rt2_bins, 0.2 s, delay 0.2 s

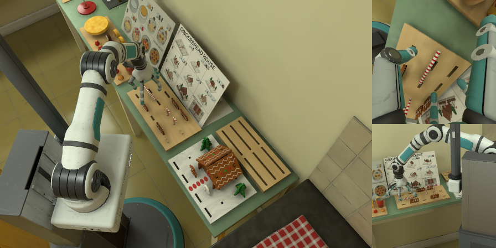R 107 663 69, 6 1 -100, 97 25 6, 115, tips 0 -66 146, 113 -37 129, 38 53 146, -38 52 147, -112 -36 129. Base. Camera 463 -302 1370, -9 50 -86, 99 9 -6

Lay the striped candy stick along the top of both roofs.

0 130 128 128 128 130 106 36 128 128 128 128 128 128 128 129 128 128 128 128 128 128 128 128 128 128
